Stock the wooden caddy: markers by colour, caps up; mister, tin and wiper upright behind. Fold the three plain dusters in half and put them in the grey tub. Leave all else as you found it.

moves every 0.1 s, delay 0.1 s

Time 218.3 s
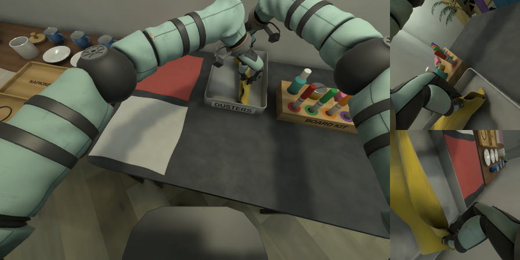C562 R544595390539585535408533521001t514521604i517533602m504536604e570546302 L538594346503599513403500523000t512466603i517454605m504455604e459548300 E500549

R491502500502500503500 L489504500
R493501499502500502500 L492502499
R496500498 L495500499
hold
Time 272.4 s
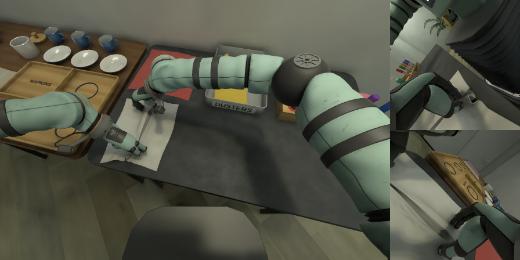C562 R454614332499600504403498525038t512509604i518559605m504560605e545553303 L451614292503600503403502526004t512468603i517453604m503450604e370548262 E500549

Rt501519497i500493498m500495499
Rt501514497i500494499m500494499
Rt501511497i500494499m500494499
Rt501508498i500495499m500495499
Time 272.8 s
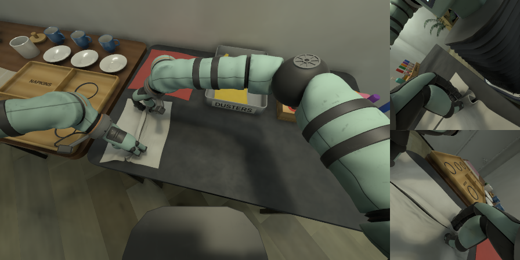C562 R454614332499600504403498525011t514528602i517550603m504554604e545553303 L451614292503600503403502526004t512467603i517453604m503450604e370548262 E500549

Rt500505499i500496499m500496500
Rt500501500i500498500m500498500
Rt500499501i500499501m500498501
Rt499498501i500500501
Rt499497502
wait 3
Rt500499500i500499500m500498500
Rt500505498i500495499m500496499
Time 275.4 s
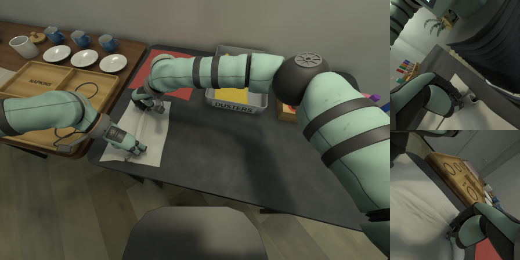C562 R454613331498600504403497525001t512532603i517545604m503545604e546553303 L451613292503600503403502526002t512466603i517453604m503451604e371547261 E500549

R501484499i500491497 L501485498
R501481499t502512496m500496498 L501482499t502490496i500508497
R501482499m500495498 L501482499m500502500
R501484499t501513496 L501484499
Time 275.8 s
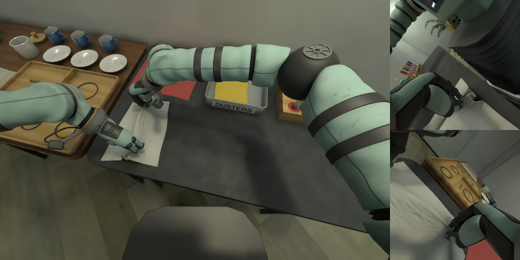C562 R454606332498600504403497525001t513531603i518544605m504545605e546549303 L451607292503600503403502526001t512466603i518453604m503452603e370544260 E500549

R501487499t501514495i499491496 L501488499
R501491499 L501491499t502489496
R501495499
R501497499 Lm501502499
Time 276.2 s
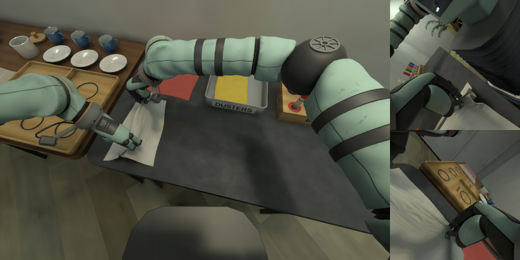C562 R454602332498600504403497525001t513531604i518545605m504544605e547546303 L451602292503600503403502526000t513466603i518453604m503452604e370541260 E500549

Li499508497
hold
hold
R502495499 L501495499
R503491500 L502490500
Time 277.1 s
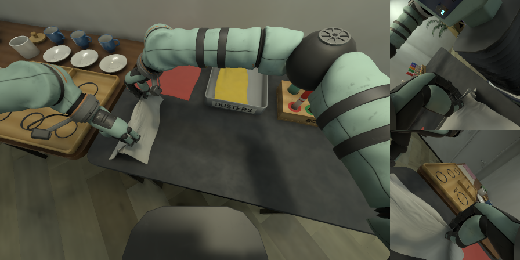C562 R456596333499600505403498524001t513531604i518545605m504544605e548543303 L452596293502600503403502525000t513465603i518453604m504452604e370539260 E500549

R508473506501499499500 L505473506501498501500
R510473509502499498500 L507473509e505490508
R513478514503500498500e503488499 L511478515500499501500
R516483519504500498500 L514484521
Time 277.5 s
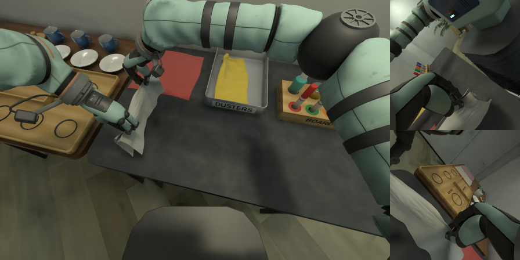C562 R458586336501600507403500523001t513531604i518545605m504544605e550537304 L454586296501600504403501523000t513466603i518453604m504452604e372534262 E500549

R519489524505500499500 L517490526
R521496527506500499500 L519496528
R522497529506500498500 L520497530
R522497529506500498500 L519497530
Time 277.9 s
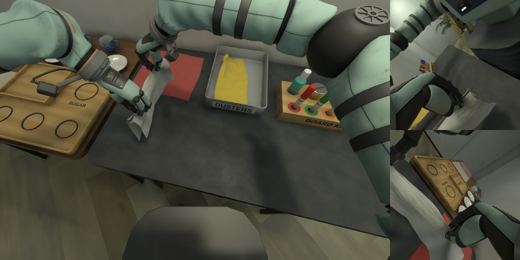C562 R467582349504599515403500523001t513531604i518545605m504545605e553536304 L461582309500600503403500523000t513465603i518453604m504452604e378536273 E500549

R521497528506500499500 L519497529502499499500
R522497528506500499500 L520498529
R522497528506500499500 L520498530
R522497529507500499500 L520498531
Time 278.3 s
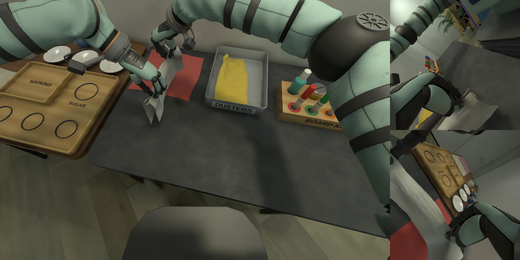C562 R476581362505597523403500522001t513531604i518544605m504545605e555538304 L470581323501600504403501522000t513466603i518453604m504452604e388539284 E500549

R522497529507500498500 L519498530
R522497528506501498500 L519497530
R522497527506501499500 L520498529502500500500
R522498527507500499500 L520498528
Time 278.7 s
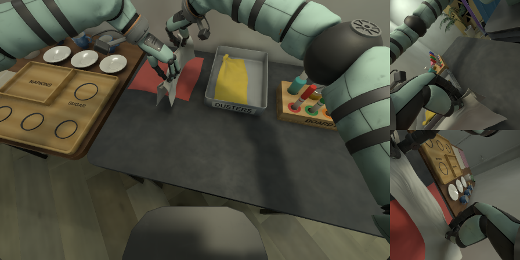C562 R486580376508595531403500523001t513531604i518544605m504545605e554541304 L478581337501600504403501523000t512466603i518453604m504452604e400541293 E500549

R522499525507500498500m500494497 L520499526
R521500522506500498500 L520500524
R519500518505500499500 L518501520
R517500514505501499500 L516501516
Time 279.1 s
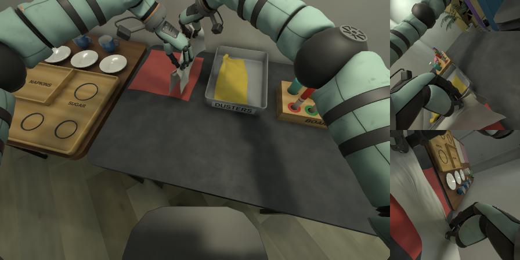C562 R495581387509591539402500522001t513531604i518544605m504544605e551542303 L486581349501600504403500523000t512466603i518453604m504452604e414542300 E500549

R515500511504501499500 L513501512
R512500508503500499500 L510501509
R509499504 L507501507
R506498501502500500500 L504500504
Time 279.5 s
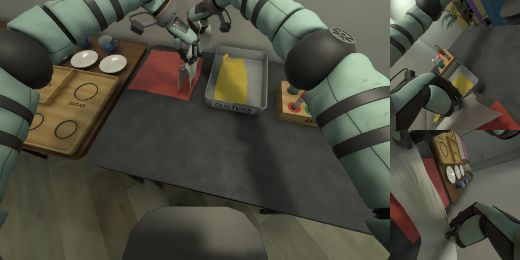C562 R501581393510589543403500523001t513531604i518544605m504544605e547543303 L492581354501600505403500523000t512466603i518453604m504452604e424542302 E500549

R503498499 L502500500
hold
hold
hold
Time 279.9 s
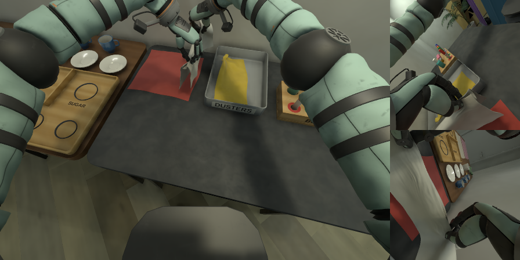C562 R502581394510589545403500523001t513531604i518544605m504544605e545543303 L493581355501600505403500523000t512466603i518453604m504452604e427542303 E500549

hold
hold
hold
hold
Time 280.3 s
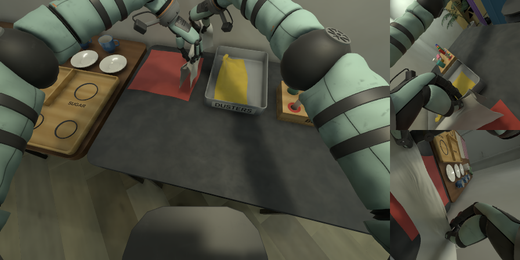C562 R502581394510589545403500523001t513531604i518544605m504544605e545543303 L493581355501600505403500522000t512466603i518453604m504452604e427542303 E500549

hold
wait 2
R501502496 L499502498
R501506496 L499504498
R500510495t501514495 L499507499e503503501
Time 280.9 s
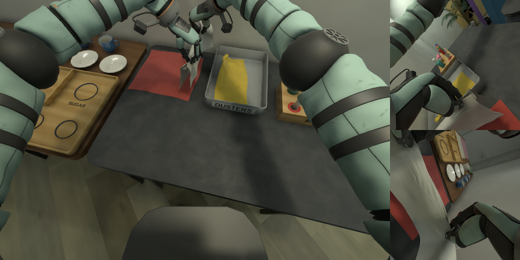C562 R501583395510589545403500523001t513531604i518544605m504544605e544543303 L493582355501600505403500522000t512466603i518453604m504452604e427543303 E500549

R501514495 L499510498e503504501
R502516496 L500511498
R503515495 L502511497
R508513494i499491496 L507511496
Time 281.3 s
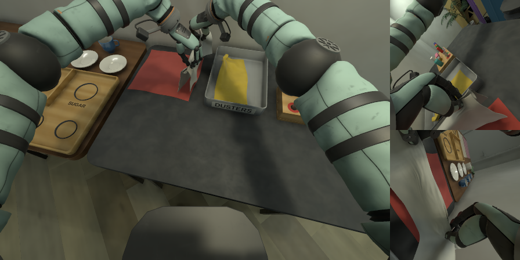C562 R501588394510589545403500523001t513531604i518544604m504544605e544546303 L493586356501600505403500522000t512466603i518453604m504452604e427544303 E500549

R514509493499500500500 L512509495
R518506492498500500500 L516508494i499508497
R519503492498500500500 L519507493
R520503493e518501501 L519507493
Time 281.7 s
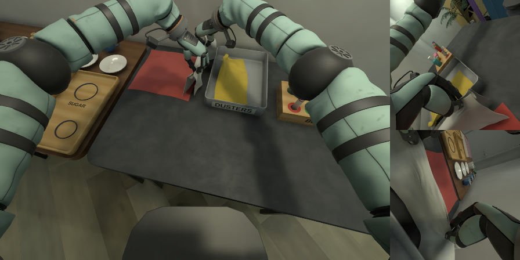C562 R507594393511590543403500523001t513531604i518544604m504544605e552550303 L499591354501600505403500522000t512466603i518453604m504452604e429546303 E500549

R520502493498500501500e516501500 L519507494m500503499
R519501493498500501500e515503500 L519508494
R519502493498500501500 L519508493501500500500
R519502493497500501500 L518508493
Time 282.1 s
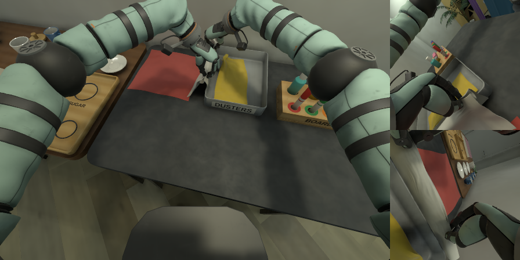C562 R516595391510591541403500523001t513531604i518544604m504544605e562550303 L507594352501600505403500522000t512466603i517453604m504453604e435548303 E500549

R518501493497500501500 L518507493501500499500
R518503493497500500500 L518508493501500499500
R517504493 L518508494
R517505494498500501500 L518509494501500500500i500509497
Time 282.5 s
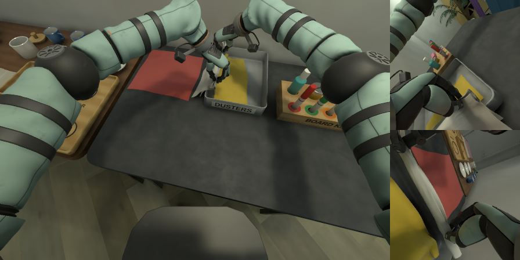C562 R524597389509592537403501523001t513531604i518544604m504544605e569552302 L516597350502600506403500523000t512466603i517453604m504453604e441550303 E500549

R516507494498500501500 L518510493
R516507494 L517510494502500500500
R516508494499500500500 L517509494t502488495e517503497
R517508494498500500500 L517508494501500499500
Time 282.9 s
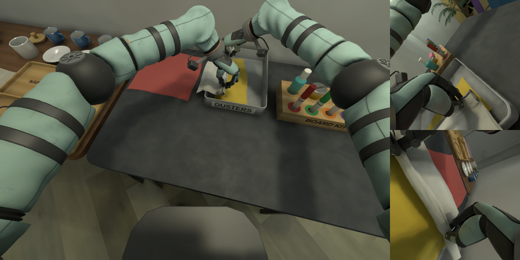C562 R531601387508593535403500523001t513531604i518544604m504544605e574554300 L524602348501600508403499523000t512466603i518454605m504453604e447552303 E500549

R516508494 L517508494502500499500
R517507494499500500500 L517508494
R517507494 L517507493502499499500
R514507494499500500500 L515506494
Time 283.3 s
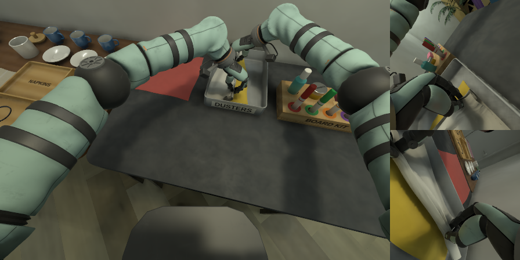C562 R538605386508594533403500523001t513531604i518544604m504544605e579557298 L531606347502600509403500523000t512466603i518454605m504453604e455554301 E500549

R511505495 L512505495502500500500
R508504496 L508503496
R505501497 L505501496
R502499497499500500500
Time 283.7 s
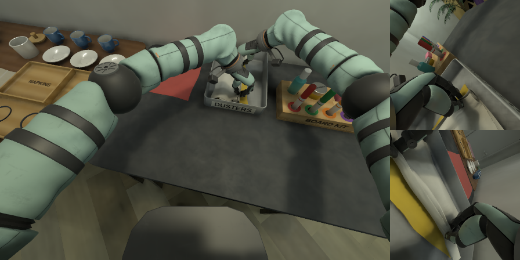C562 R543608384508594532403500523001t513531604i518544604m504544605e582559297 L537609345502599511403499522000t512466603i518454605m504453604e460555300 E500549

hold
R499498498
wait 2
L499498498
R498498498
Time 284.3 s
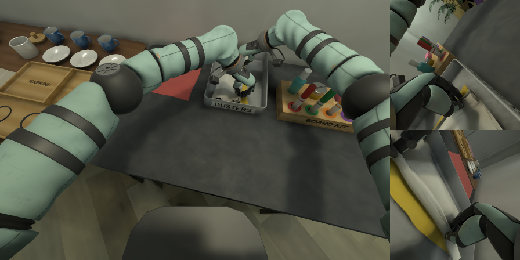C562 R544609384508595531403500523001t513531604i518544604m504544605e582559297 L538609345502599512403499522000t512466603i518454605m504453604e460556299 E500549

R497498497
hold
hold
hold
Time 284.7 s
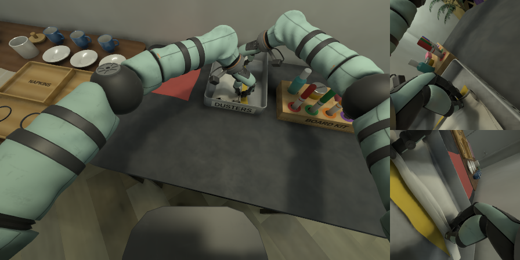C562 R544609384508595532403500523001t513531604i518544604m504544605e582559297 L538609345502599512403499522000t512466603i518454605m504453604e461556299 E500549

R500498498t501513495i499492497m500497498 L499499498500500499500t502489496i499507497
R501498498t500504498i500500499m500503499 L500499498500500498500t501496499i499502499m500499501
R501498498t500494500i500510500m500511500 L501499498500500497500t501505501i499495500m499495501
R502499497t500489501i500514501m500513501 L501499497499500497500t500509501i500493500m499494501
R502499497t500488501i500513501m500512501 L501500497499500497500t500510501i500493501m500495501
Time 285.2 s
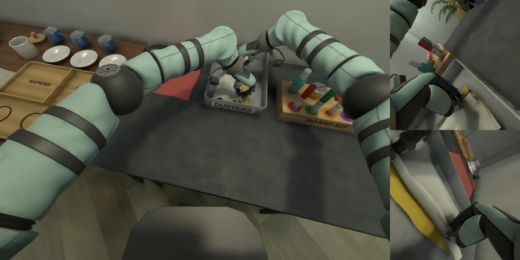C562 R544609384508595531403500523003t513531603i518546604m504547604e582559297 L538609345505599511403502522002t512466603i518453605m504451604e460556299 E500549

R503499497t500493501 L501499498500500497500t500506501
R503499497i500502500m500502500 L502499497500500496500
R503498497 L503499497500500496500
R503498497 L504498497500500497500
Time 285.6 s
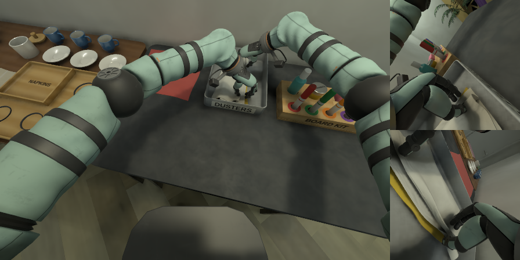C562 R546609383508595532403500523026t513520605i518559605m504559605e584559296 L540610344510599510403507522016t512475605i518446605m504447605e460558299 E500549

R503498497 L505498496500500497500i500501500
R504497497 L505499496500500497500
R504497497 L505498497500500497500
R504498497 L505498497500500496500
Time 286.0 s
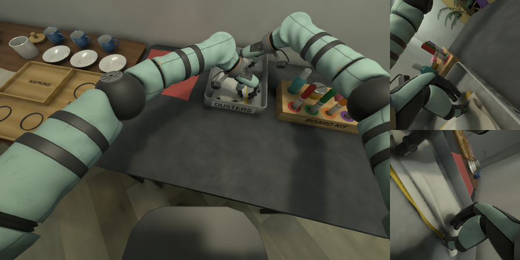C562 R547609383508595531403500523026t513520605i518559605m504558605e585559296 L542610344514599510403511522016t513475605i518446605m504447605e461560298 E500549

R504498497 L505498496500500496500
R503498498 L503498497500500497500
R502498498e497497502 L502498497
Re497497502 L501498497500500499500
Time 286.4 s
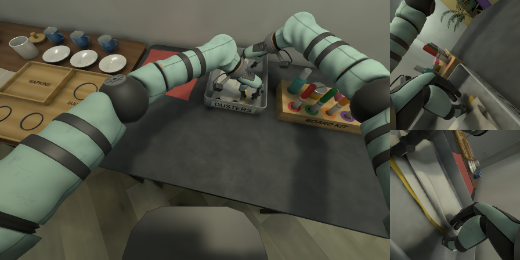C562 R550609383508595532403500523026t513520605i518558605m504558605e586559295 L545610343519598510404516522016t513475605i518447605m504447605e462561298 E500549

hold
hold
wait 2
L498498498
L496498497
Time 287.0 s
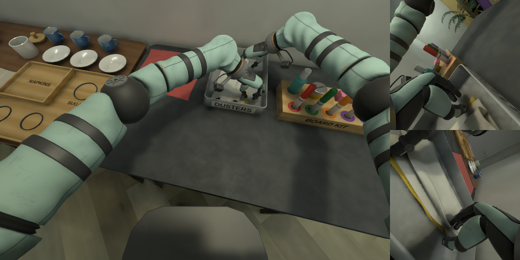C562 R550609383508595532403500523025t513520605i518558605m504558605e587558295 L546610343520598510404517522016t513475605i518447605m504447605e463561297 E500549

hold
hold
hold
hold
R499491498 L497494498
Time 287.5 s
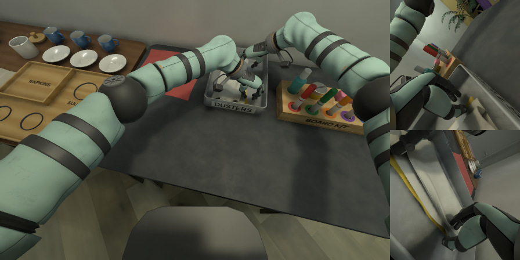C562 R550609383508595531403500523025t513520605i518558605m504558605e587558295 L546610343520598510404517523016t513475605i518447605m504447605e461561298 E500549

R499483498 L496491499
R499478498 L495489499
R499477498 L494488499
R499477498 L490491501
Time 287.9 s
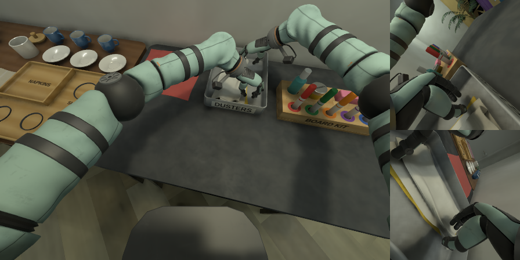C562 R550605382508595532403500523025t513520605i518558605m504558605e588556295 L545608343520598510404517522016t513475605i518447605m504447605e460560299 E500549

R499480498 L486495501499500500500e491497503
R499483498 L483498501e488498503
R499487498 L482498502
R499492498 L482498502
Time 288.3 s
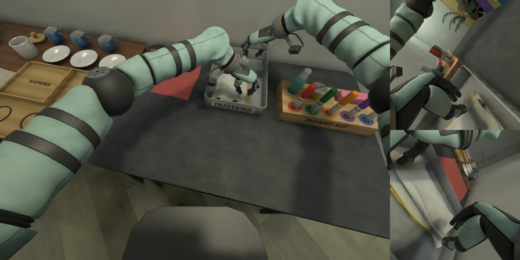C562 R550595382508595532403500523025t513520605i518558605m504558605e589552295 L539606344520598509404517522016t513475605i518447605m504447605e454559300 E500549

L483499501499500500500
L486503500
L491506500
L496508499
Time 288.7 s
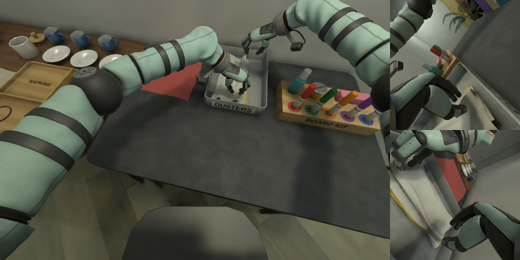C562 R550594382508595532403500523025t513520605i518558605m504558605e589551295 L533606345520598508404517522016t513475605i518447605m504447605e448560301 E500549

L501508497
L505504497
L507500497
L507498497
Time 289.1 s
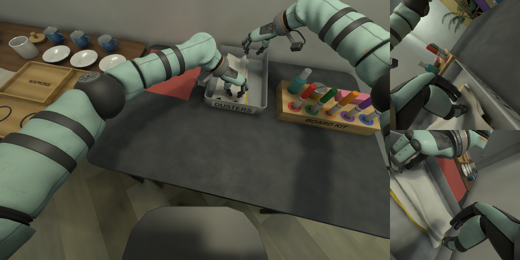C562 R550594382508595531403500523025t513520605i518558605m504558605e589551295 L533610345520598508404517522016t513475605i518447605m504447605e450562301 E500549

L506498496
L504498497
L503498497
hold
